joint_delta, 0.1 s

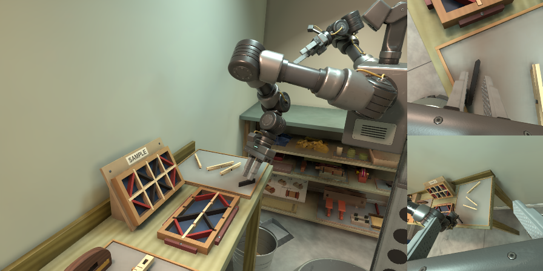R joints 127 43 -59 143 -73 10 14, 392 -108 451, 56 60 -58, 42 -80 -42, 110. L joints 109 24 -138 139 -77 -21 83, 397 352 50, 21 41 -89, 89 -46 0, 22. Torso joints 727. Camera 32 1214 509, 52 -79 -32, -83 -55 2

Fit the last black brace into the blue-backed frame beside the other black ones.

L500502500498500500496500
